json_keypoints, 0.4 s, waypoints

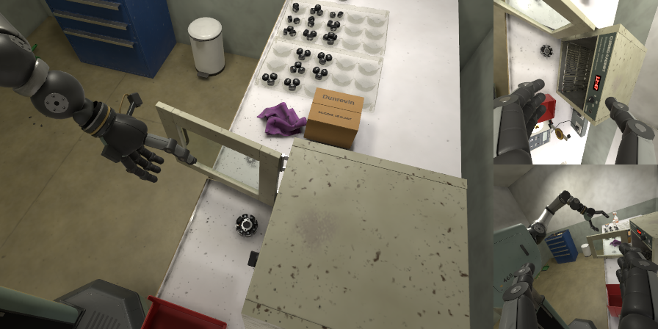R 450 -105 602, -29 96 -7, 93 26 -27, 126, tips 0 -75 145, 23 74 147, 0 74 147, -23 74 147. L 476 454 518, 60 11 -79, 79 8 61, 95, tips 0 57 146, 23 -56 147, 0 -56 147, -23 -56 147. Camera 745 177 1084, -18 49 -86, 95 31 -2
{"right": {"points": [484.3, -219.1, 610.9, 382.0, -123.4, 622.3, 517.4, -85.6, 582.5], "thumb": [0.0, -75.3, 145.1], "index": [23.0, 73.6, 146.7], "middle": [0.0, 73.6, 146.7], "ring": [-23.0, 73.6, 146.7]}, "left": {"points": [404.6, 440.5, 613.1, 521.9, 458.5, 553.0, 431.1, 449.8, 483.0], "thumb": [0.0, 56.8, 146.3], "index": [23.0, -55.9, 147.2], "middle": [0.0, -55.9, 147.2], "ring": [-23.0, -55.9, 147.2]}}

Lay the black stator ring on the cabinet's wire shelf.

{"right": {"points": [484.8, -218.9, 611.0, 382.4, -123.4, 622.6, 517.8, -85.4, 582.7]}, "left": {"points": [432.3, 445.0, 541.6, 533.7, 505.2, 478.5, 476.4, 421.5, 417.6], "thumb": [0.0, 58.7, 144.7], "index": [23.0, -57.4, 146.5], "middle": [0.0, -57.4, 146.5], "ring": [-23.0, -57.4, 146.5]}}
